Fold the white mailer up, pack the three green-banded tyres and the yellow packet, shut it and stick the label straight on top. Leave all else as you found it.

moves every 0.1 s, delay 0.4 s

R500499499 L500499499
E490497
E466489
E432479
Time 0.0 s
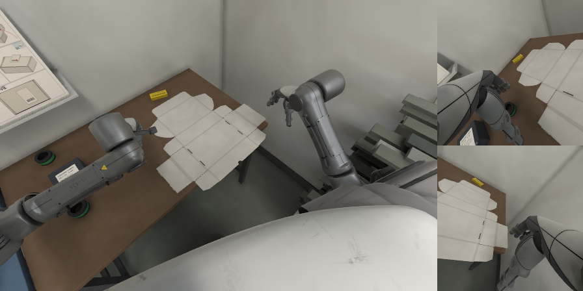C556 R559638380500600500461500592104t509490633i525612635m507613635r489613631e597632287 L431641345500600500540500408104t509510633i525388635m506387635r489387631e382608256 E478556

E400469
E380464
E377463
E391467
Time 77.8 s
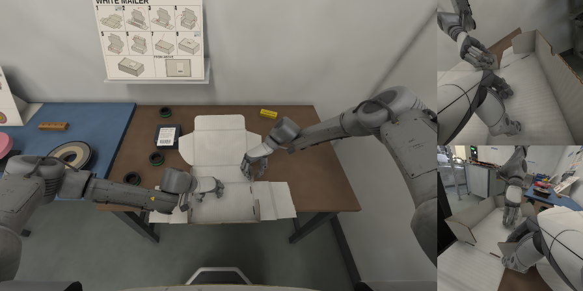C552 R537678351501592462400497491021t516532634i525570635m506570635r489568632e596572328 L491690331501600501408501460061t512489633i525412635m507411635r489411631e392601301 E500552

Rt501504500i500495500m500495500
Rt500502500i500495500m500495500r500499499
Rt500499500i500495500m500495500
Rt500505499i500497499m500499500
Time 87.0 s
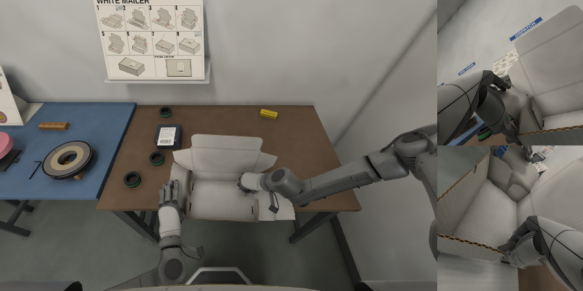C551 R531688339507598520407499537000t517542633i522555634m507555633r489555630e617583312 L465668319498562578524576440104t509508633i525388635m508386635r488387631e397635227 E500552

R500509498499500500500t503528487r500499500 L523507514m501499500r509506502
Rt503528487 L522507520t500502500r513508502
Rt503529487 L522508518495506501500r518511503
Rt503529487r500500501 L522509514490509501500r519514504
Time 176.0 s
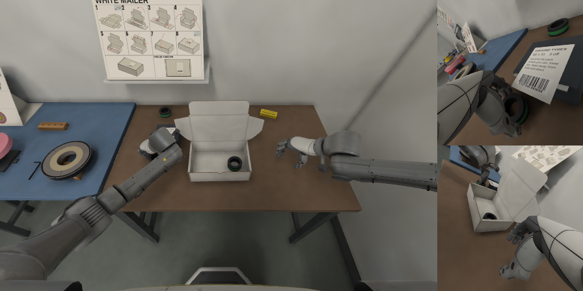C552 R569660358494600506429491569059t512513634i524588635m506589635r488589631e645571282 L425688379500600499589500454071t512492634i525405636m506405636r489406631e414628285 E500552

Lt501481498i499509499m500506499
Lt502469495i499515498m500509498
Lt502467494i499517498m500510498
Lt503467493i498519497m500512498r500501500
L499498499t502467493r500502500
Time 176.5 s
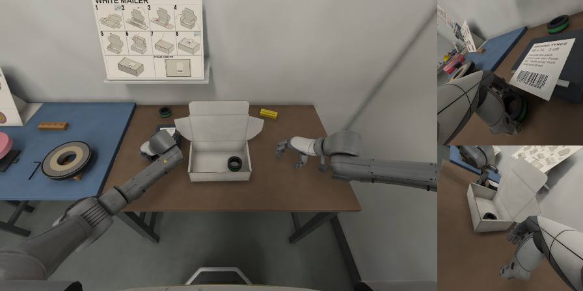C552 R569660358494600506429491569059t512513634i524588635m506589635r488589631e645571282 L425689379500600500589500454062t512489634i525411635m506410635r489415631e415629284 E500552

L499491495t502468493r500502500e496497501
L500481490t502468494e491498497
L504467484500502500500t502469494i499519498e488500493
L512457481500505500500t502470494i499518498e488501493
L531456485499512500500t502471495e495499499
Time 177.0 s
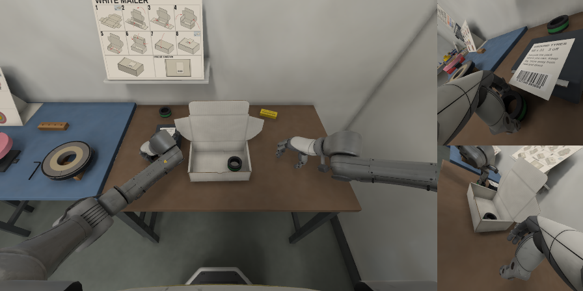C552 R569660358494600506429491569059t512513634i524588635m506589635r488589631e645571282 L425689378500600500589500454059t513486634i525411635m506411635r489416631e415629284 E500552

L550462492499520500500t502472495i498517498m500511498e504497508
L563470497499525500500t502473495e512496514
L568479499499527499500t502474495i498516498e516495516
R499499499 L571486499499528499500t501474495e519495517
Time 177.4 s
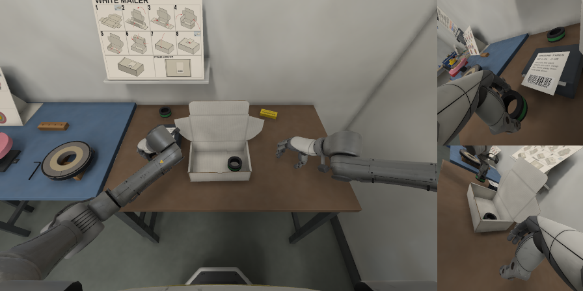C552 R569660358494600506429491569059t512513634i524588635m506589635r488589631e645571282 L429675372500600501586501449059t513486634i526411635m507411635r489417631e410629280 E500552

L572492499500529499500t502474495e521495518
L572497499500529499500t502472495i498517498e522495519
L572500499500529499500t502472495e524494519
L571504498500529499500t502472495e525493518
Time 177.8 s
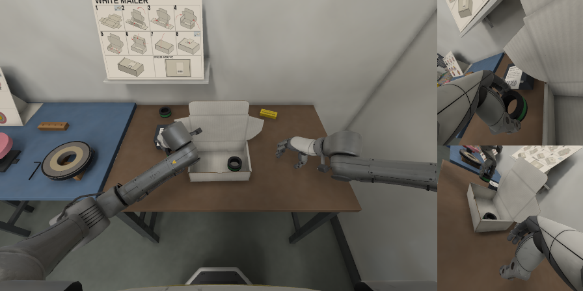C552 R569660358494600506429491569059t512513634i524588635m506589635r488589631e645571282 L455664372499600500563500422059t513486634i525411635m507411635r489417631e413628284 E500552

L565510498500526499500t502472495e525493515
L543526498500518498500t502471495
L519540499500508498500t502471495
L503546499t502471495
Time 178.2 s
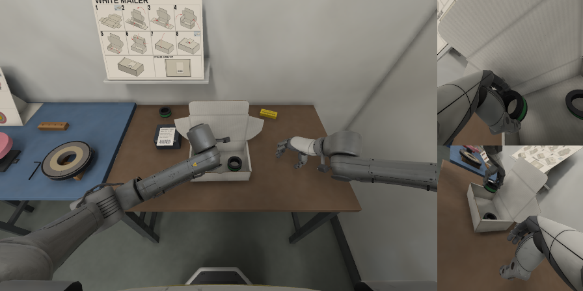C552 R569660358494600506429491569059t512513634i524588635m506589635r488589631e645571282 L486664372499600499526500403059t513486634i525411635m507411635r489417631e422626292 E500552

L500542498501501499500t502472495
L499531498t501472495e505505495
L499518499t501471495
L499507500t501471495
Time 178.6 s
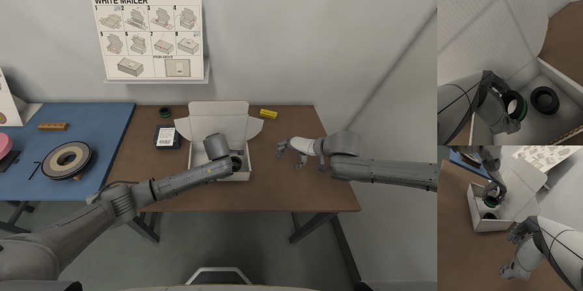C552 R569660358494600506429491569059t512513634i524588635m506589635r488589631e644571282 L501677372499600499505499400059t513486634i525411635m507411635r489417631e430625294 E500552

Lt501471495
Lt501471495
L499499499t501471495
R499497499 Lt501478497i499513499m500509499
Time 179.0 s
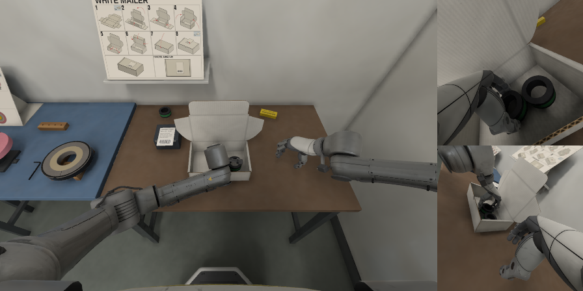C552 R569660358494600506429491569059t512513634i524588635m506589635r488589631e645571282 L501688372499600499504499400059t513486634i525411635m506411635r489417631e432628292 E500552

R499490499 Lt500493500i500505500m500503500
R499480499 Lt500501500i500499500m500499500
R499463499 L499498499r500499500
R499449498 L499496499i500499500m500499500r500498500
R499441498 L499490499t500500499i500499500m500499500
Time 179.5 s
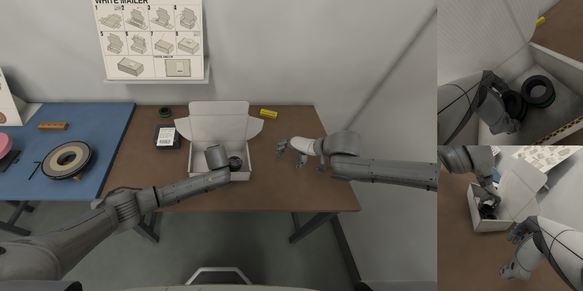C552 R569659358494600506429491569059t512513634i524588635m506589635r488589631e645571282 L501688372500600499504500400059t513487634i525411635m506411635r489417631e433628292 E500552

R498442498e503453500 L499482498t500502500i500497500m500497500r500496500e501498503
R498455499 L499467497t499507500i499493500m500494500r500491500e494494507
R499471499 L498455495t498509500i499491500m500491500r500486500e491491510
R499486499 L494448495500501500500t498509500i500490500m500490500r500486500e487490511
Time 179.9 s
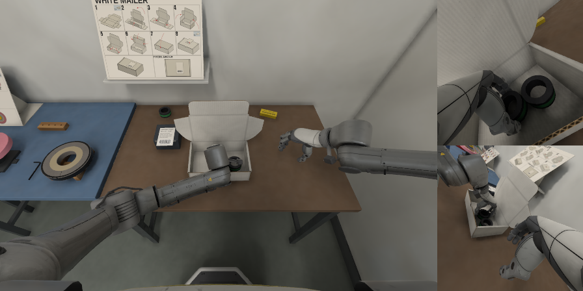C552 R569645358494600506429491569059t512513634i524588635m506589635r488589631e647561281 L501688372500600499504499400063t512489634i525409635m506409635r489416631e432628292 E500552

L487449494500503500500t499509500i500491500m500490500r500488500e481489509
L468463494500508500500t499508500i500492500m500492500r500490500e462489502
L450479493501513500500i500497500r500494500e444488492
L439493493501516499500m500499500e435486484
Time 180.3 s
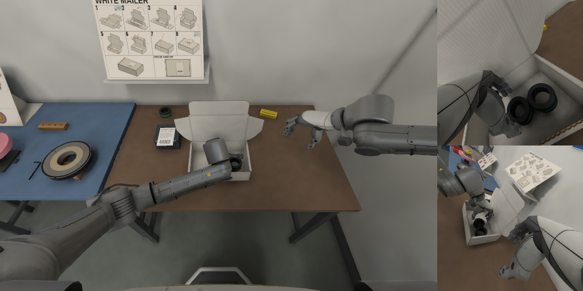C552 R569628358494600506429491569059t512513634i524588635m506589635r488589631e648546280 L501678372500600500504500400073t511493634i525404636m507404636r489409631e429626294 E500552

L436499494501516499500e434481480
L436501494501516499500e436476478
L437500494501517499500e438471477
L437500494501517499500e442466477
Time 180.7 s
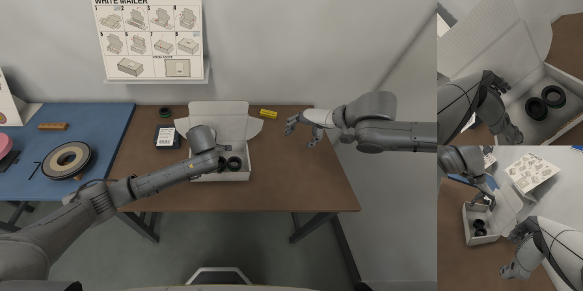C552 R569626358493600506429491569059t512513634i524588635m506589635r488589631e648545280 L489660369500600501494501400098t509505634i525391636m507392636r489392631e413622293 E500552

L437497494501516499500e446460479
L443484491501516499500e450451482
L452469489502516498500e454442486
L466454487502515498500
